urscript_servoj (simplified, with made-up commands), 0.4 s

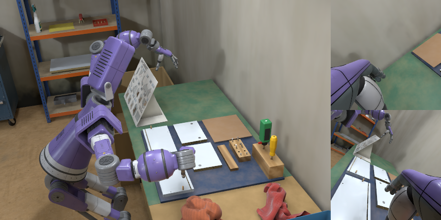R joints 64 94 -26 86 147 -85 -75, 412 -405 1002, 6 32 -95, 32 89 32, 83, tips 15 -2 125, 21 95 127, 4 96 126, -12 98 122. L joints 23 117 29 100 106 -68 23, 503 363 1129, 0 0 -100, -100 1 0, 96, tips 15 12 123, 21 -106 124, 4 -106 125, -13 -107 122. Torso joints 336. Base. Camera 136 -1660 1999, 14 86 -49, 98 -20 -6
right: servoj([1.1191, 1.6379, -0.4483, 1.4925, 2.5703, -1.4765, -1.3138])
right: rq_move(34)
right: set_thumb([0.015, -0.002, 0.125])
right: set_index([0.021, 0.095, 0.127])
right: set_middle([0.004, 0.096, 0.126])
right: set_ring([-0.012, 0.098, 0.122])
left: servoj([0.4080, 2.0462, 0.5132, 1.7450, 1.8568, -1.1812, 0.4065])
left: rq_move(0)
left: set_thumb([0.015, 0.012, 0.123])
left: set_index([0.021, -0.106, 0.124])
left: set_middle([0.004, -0.106, 0.125])
left: set_ring([-0.013, -0.107, 0.122])
set_torso([0.336])
set_base([0.000, 0.000, 0.0000])

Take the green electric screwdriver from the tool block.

right: servoj([1.2979, 1.4224, -0.2763, 1.5602, 2.2076, -1.4467, -1.1325])
right: rq_move(38)
right: set_thumb([0.015, 0.004, 0.125])
right: set_index([0.021, 0.100, 0.126])
right: set_middle([0.004, 0.095, 0.126])
right: set_ring([-0.012, 0.096, 0.122])
set_base([0.000, 0.000, -0.0001])
